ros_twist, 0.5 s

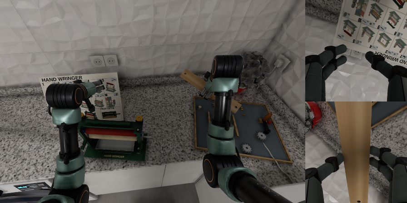R 606 -265 300, 47 -17 -86, -62 63 -46, 42, tips 0 -30 144, 12 30 146, -12 30 146. L 592 259 322, 78 8 -62, -27 94 -21, 34, tips 0 26 145, 12 -25 147, -12 -25 147. Base. Head 0 49. Camera 138 -6 756, 66 0 -76, 0 -100 0

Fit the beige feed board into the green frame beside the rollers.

right_twist: {linear: {x: -0.004, y: 0.006, z: 0.003}, angular: {x: 0.00, y: 0.00, z: 0.00}}
right_gripper: {position: 0.028}
right_thumb: {thumb_x: 0.000, thumb_y: 0.000, thumb_z: 0.000}
right_index: {index_x: 0.000, index_y: 0.000, index_z: 0.000}
right_middle: {middle_x: 0.000, middle_y: 0.000, middle_z: 0.000}
left_twist: {linear: {x: -0.004, y: 0.006, z: 0.001}, angular: {x: 0.00, y: 0.00, z: 0.00}}
left_gripper: {position: 0.034}
left_thumb: {thumb_x: 0.000, thumb_y: 0.000, thumb_z: 0.000}
left_index: {index_x: 0.000, index_y: 0.000, index_z: 0.000}
left_middle: {middle_x: 0.000, middle_y: 0.000, middle_z: 0.000}
cmd_vel: {linear: {x: -0.146, y: 0.095}, angular: {z: 0.412}}
head: {pan: 0.00, tilt: 0.00}
